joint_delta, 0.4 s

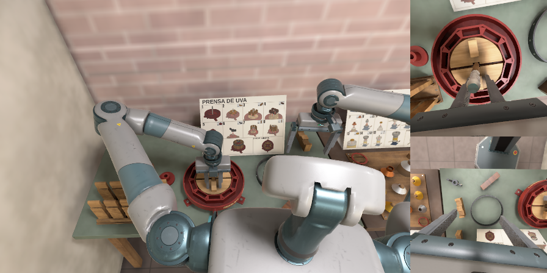R joints 103 40 -86 119 104 -95 80, 500 -165 249, 0 0 -100, 0 100 0, 128. L joints 103 43 -114 138 -94 73 101, 411 187 95, 0 0 -100, 13 -99 0, 39. Torso joints 654. Base. Camera -113 122 925, 69 12 -71, 12 -99 -5

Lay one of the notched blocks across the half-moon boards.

L541513528503563520479500 B500500500
